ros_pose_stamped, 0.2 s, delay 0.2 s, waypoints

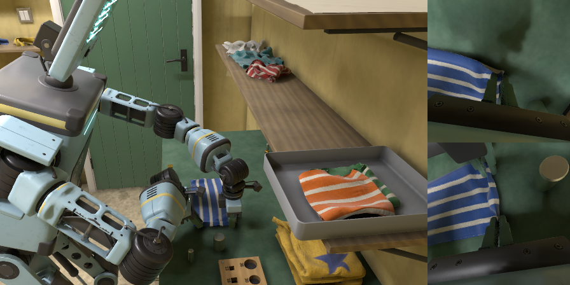R 450 -38 822, 48 7 -87, -3 -100 -9, 5. L 560 -40 817, 0 5 -100, -3 -100 -5, 9. Base. Camera 407 -930 1600, 9 88 -47, 99 -10 0
right_pose: {position: {x: 0.4501, y: -0.0380, z: 0.8219}, orientation: {x: -0.968, y: 0.024, z: -0.247, w: 0.042}}
right_gripper: {position: 0.0052}
left_pose: {position: {x: 0.5604, y: -0.0401, z: 0.8170}, orientation: {x: -1.000, y: 0.016, z: 0.002, w: 0.027}}
left_gripper: {position: 0.0088}
base: {forward: 0.0000, left: 0.0000, turn_left: 0.000}

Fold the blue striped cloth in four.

right_pose: {position: {x: 0.4502, y: -0.0314, z: 0.8510}, orientation: {x: -0.970, y: 0.014, z: -0.243, w: 0.004}}
right_gripper: {position: 0.0070}
left_pose: {position: {x: 0.5602, y: -0.0348, z: 0.8458}, orientation: {x: -1.000, y: 0.020, z: 0.002, w: 0.022}}
left_gripper: {position: 0.0053}
base: {forward: 0.0001, left: -0.0001, turn_left: 0.000}
